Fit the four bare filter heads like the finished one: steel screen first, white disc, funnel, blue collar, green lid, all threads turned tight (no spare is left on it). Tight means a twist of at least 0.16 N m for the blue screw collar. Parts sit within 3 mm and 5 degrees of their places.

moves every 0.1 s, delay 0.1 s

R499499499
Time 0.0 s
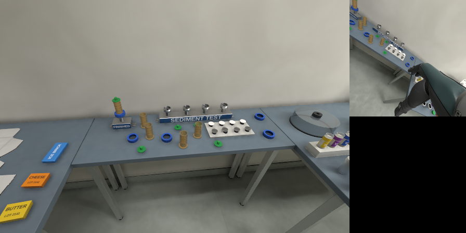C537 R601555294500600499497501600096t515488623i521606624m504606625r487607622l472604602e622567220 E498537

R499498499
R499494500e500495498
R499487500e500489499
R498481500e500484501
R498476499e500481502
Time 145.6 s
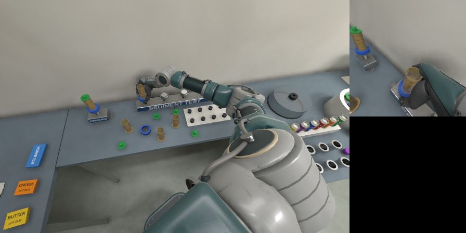C558 R458654378467591474440500580056t515511624i524581625m507582625r490540566l478539559e555599323 E462558

hold
R500499499500500500500
hold
R500499499
Ri500496500m500496500
Rt499500500i500495500m500495500
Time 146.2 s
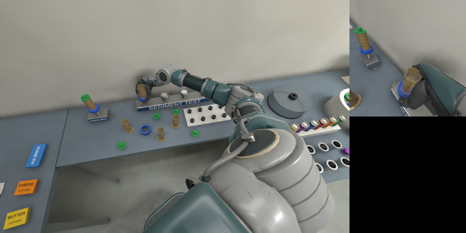C558 R458654379467591474438500578055t515511624i524581625m507581625r490540566l478539559e555599323 E462558

R501499499500501500500t499500500i500495500m500495500
Rt500501500i500495500m500495500
R500499499500504500500t500501500i500495500m500495500
R501499498500513500500i500495500m500495500
R502499496500523500500i500495500m500501500
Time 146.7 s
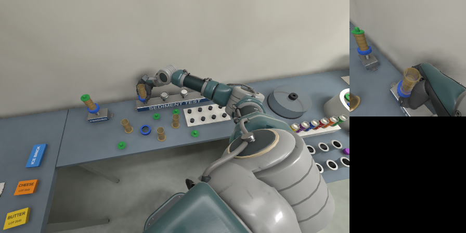C558 R458654379465591476445500583049t515510625i524573625m507575626r490540566l478539559e556599323 E462558

R502500495500530500500t500503500i500499500m500498500
R502500496500535500500t501509499i499496499m499495498r500500499l500501499
R502500497500538499500t501515498i498493498m499490497r500500497l501500497
R503500496499547499500t501517498i498491498m499489497l501501497e471533478
R503499496499556500500i499491498r500500497e453535477
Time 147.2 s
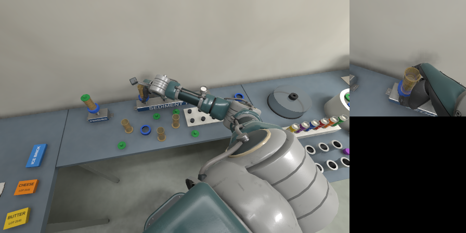C558 R459654379458591502507500600046t516513624i524573625m506575625r490540564l479539557e551612313 E462558

R502499495500562500500t500516498r500500497l501501498e437531479
R501499495499563500500t499516498l500500498e424520484
R500499496499563499500r500500497l500500498e417507490
R499499497499561499500e415493495
R498499497499552499500t499518497i499494499m500493498r500501497l500501498
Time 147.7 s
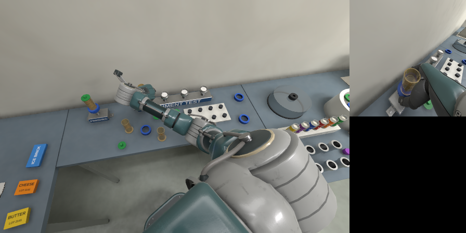C558 R460654380483590539592500539045t515512624i524571625m506574625r490540560l479540554e514620306 E462558

R498499497499541500500
R499499497500527500500
R500499498500515499500t502518498m500492498r500501498l500501498
R500499498500507500500
hold
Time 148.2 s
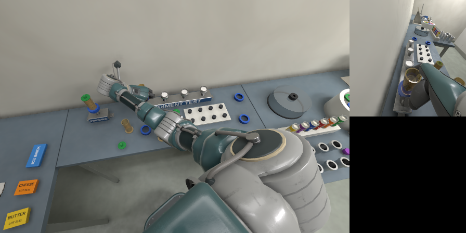C558 R460654379502590543600500494046t512513624i524571625m507575625r490541557l478542551e496613307 E462558

Rt504517498m500491498r499502499
hold
Rt504514499i499495499m499493498r500501500
Rt501505500i500498500m499497499r500499500
R500499498500498500500t499500500i500501500m500501500
R501499498500488500500t500499500i500501500m500501500r500499500
R502499499500476500500t500498500i500502500m500502500
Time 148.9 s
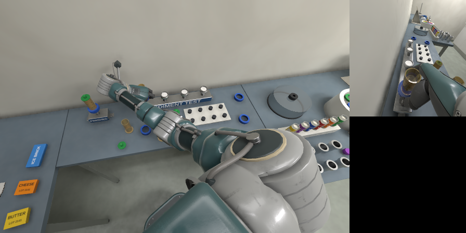C558 R460654379501590543600500497048t512511624i525573625m507576626r490542556l478542551e499614306 E462558

R503499499501461500500t500498500i500502500m500502500e552520499
R503499500501450500500t499496500i500504500m500504500
R503500499501452499500
R501499499501461500500e553501505
R499499499501474500500
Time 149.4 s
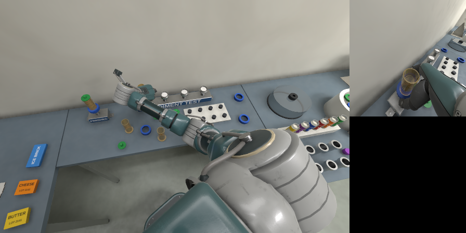C558 R460654379473591533577500564057t512506624i524577625m507580626r490542556l478542551e527621307 E462558

R499499499500485500500t501502500i500504500m500502500r500499502l500499501
R499500499500493500500t502504500r500499506l501498505
Rt502505500i499504500r500499505l500499504
Rl501498504
Rt501502500r500500502l500499504
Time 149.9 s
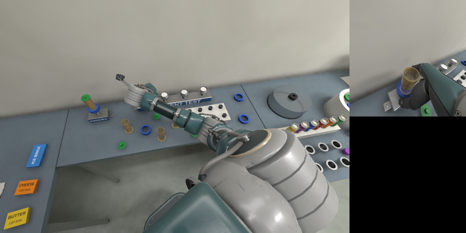C558 R460654379467591527562499578057t514510624i524581625m507582626r490540561l478540555e533621307 E462558

Rt501503500i500498500m500497500r500500505l501499504
Rt501501500i500495500m500495500
R500499499500501501500m500495500
Ri500495500m500494500
R500499499500502500500i500495500m500494500
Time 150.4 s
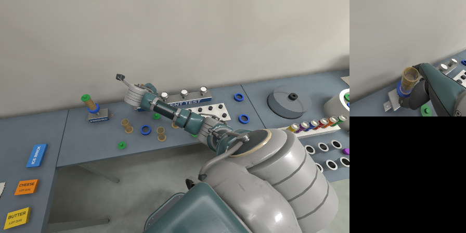C558 R460654379467590527563500578052t514510624i524577625m507577626r490540566l479539559e533621307 E462558

R500499499500508500500i500495500m500499499
R499499498500517500500i500495500m500500499
R498499498499531500500t501504500i500499500m500497499
R498499498499542500500t503512500i499497499m500494499r500500498l500501499e442495498
R498499498499541499500t503519498i499494498m499491498r500500497l500500497
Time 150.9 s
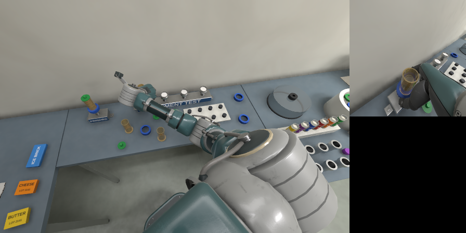C558 R460654379476590535584501554049t514510624i524573626m507574625r490540566l479539559e516621306 E462558

R499499497500533499500t503519498i499493499m499490498r500500497
R500499497500522499500t505519498i499492499m499488497r500500497l501500497
R500499497500513500500r500500497
R500499498500506500500i499492498r500500497l501501498
Rt507519498r500500497l500500498
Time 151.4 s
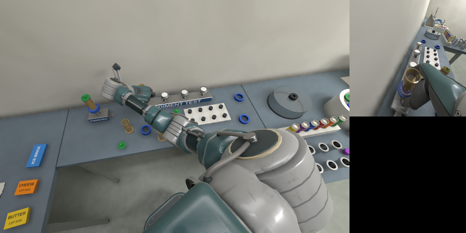C558 R460654379494591542599501512046t511512624i524572626m507575626r490540561l479539555e503617306 E462558

hold
Rr500501497l500500498
Rt506515499i499494499m499491498
Rt502506500i500498500m500496499r499500500l500501500
R501500498500499500500t500499500i500501500m500501500r500499502l500500501
R501500499500489500500t500499500i500501500m500501500
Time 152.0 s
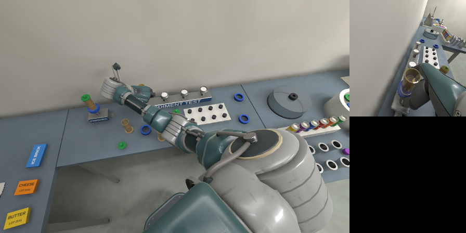C558 R460654379494591542599500513048t512511624i525572626m507575626r490540559l479540553e503617306 E462558

R502500499500477500500t500499500i500502500m500502500
R503499500501462500500t500498500i500502500m500502500e553512502
R502499501501449500500t499496500i500504500m500504500
R502499501501441500500t499496500e579499509
R501499501501440500500t500498500i500503500m500503500r500500501l500500501
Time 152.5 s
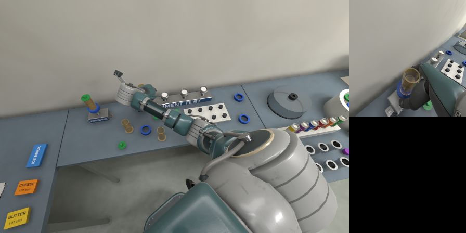C558 R460654379468591527566500576057t512506624i524577626m507580626r491540559l479540553e531621307 E462558

R499498501501449501500t502502500i499505500m500503500r500500503l501499502e561480515
R498497501501461501500t502505500r500501503l501499503
R498498500501474501500t502505500m499501499r500501503
R499499499501485501500r499501503l500500502
R500499499500493501500t501502500r499500502l500500502
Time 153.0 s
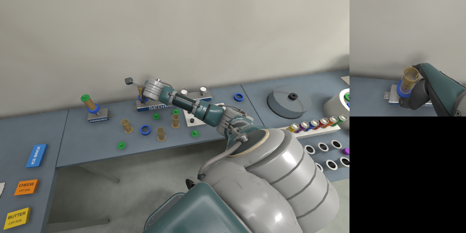C558 R459654379458591504508500600056t514511624i524581626m506582625r490541564l479539557e551613312 E462558

Rt501501500r500500502
Rl500500501
Rl500500501
Rt501503500i500498500m500498500r500500501
Rt500501500i500495500m500495500
R499499499500501500500
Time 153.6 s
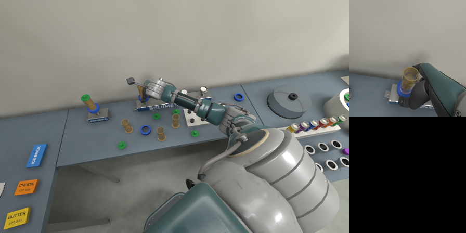C558 R459654379457590503506500600053t515511624i524579626m506580625r490541566l479538559e551612313 E462558

Ri500495500m500495500
R500499499500502500500i500495500m500495500
R501499499500510500500i500494500m500501500
R501500497500521500500i500499500m501500500
R500500496500537499500t501509499i500498499m500497499r500500499l500501500e462520488
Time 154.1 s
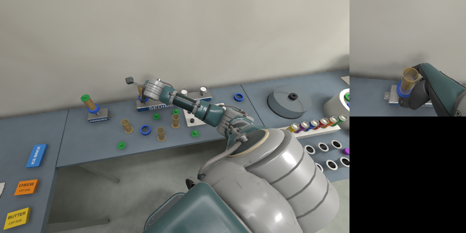C558 R459654379458590509521500598050t514510624i524574626m506577625r490541566l479538559e547616310 E462558

R500500496499551499500t502516499i499494499m500493499r500500497l501501498e442520487
R499499496500550500500t502519498i499491498m499492498e437514489
R498498498500541500500t506518498i499491498r500500497l501500497e445505493
R498499500500528499500t508519498i499489498m500491498r500500497
R499499500500517499500t512519498i498489498l500500498
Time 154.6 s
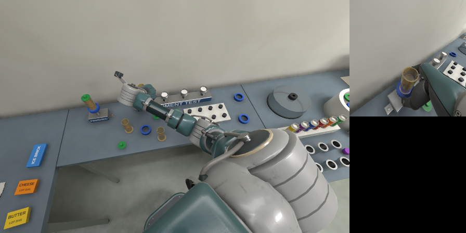C558 R460654379475591534581501558045t505514623i525574625m506575625r490541562l479539556e522621306 E462558

Rt517518499r500500497l500500498
R500500500501504500500t519518499m499489497l500500498
Rt520519499r500500497l500501498
hold
Rt514516499i497491498m499492497l500500499
Rt506506500i499497499m500497499r500500501
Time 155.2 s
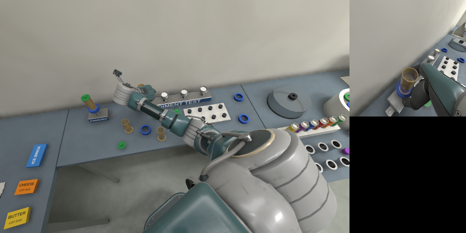C558 R460654379477591536585500553045t505514623i525574626m507575626r491540558l479540553e520621306 E462558

Rt500499500i500501500m500501500l500499501
R499500501500503500500i500501500m500501500
R499499501t501498500i500502500m500502500
Rt502498500i500503500m500502500
R501499499t503496500i500506500m500506500r500500501l500500501
R503496495t508493501i499510500m500509500r500500503l500500502
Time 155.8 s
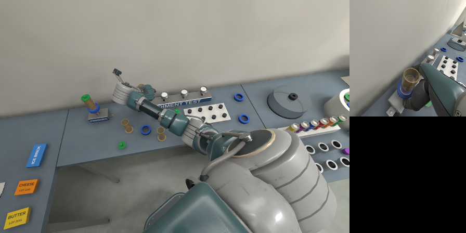C558 R460654379478591536586501551052t504510623i525577626m507578626r491540559l478539554e519621306 E462558

R505492491t508495502m500507500r500500504
R508486485t507499501r500500504
R511481481t504503501i499501500r499500503l500500502
R509474483500499499500
R504468488r500500502e504496507
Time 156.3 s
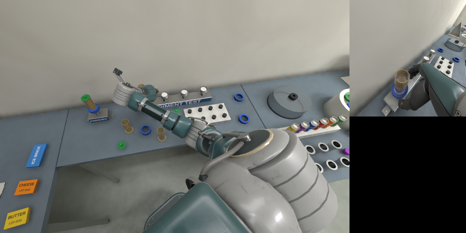C558 R464647373478591536586500551064t514507624i524586626m507586626r490540564l478539556e523623304 E462558

R498462487498496498500t501501500l501500502e498492512
R493459482497492496500r500500501e485498500
R489467477495488493500e471509480
R484480474494485492500l500500501e465513470
R482494475494484491500e473509475
